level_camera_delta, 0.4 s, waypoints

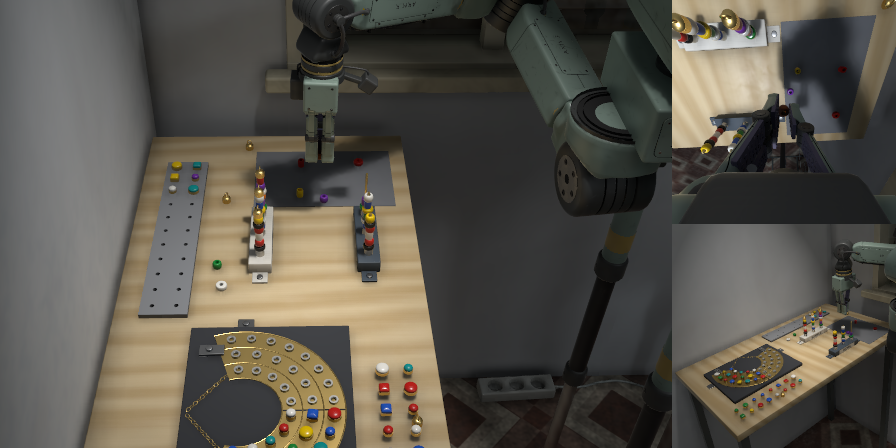R -12 807 1129, -1 100 1, 3 -1 100, 12. Camera 1731, 1 65 76, 100 -2 0

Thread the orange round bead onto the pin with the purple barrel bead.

R565481463499494499488
